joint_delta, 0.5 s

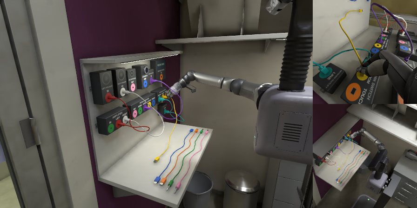R joints 78 68 113 63 -60 -61 -116, 605 -402 216, 73 -13 -68, 11 99 -7, 0, tips 16 32 105, 16 33 102, 5 37 53, -8 36 47. Torso joints 801. Base. Camera 164 662 534, 42 -86 -30, -90 -43 -4

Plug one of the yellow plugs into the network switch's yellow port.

R502505496504500501501500t499525490i503487492m500500500r500500500 B500500500
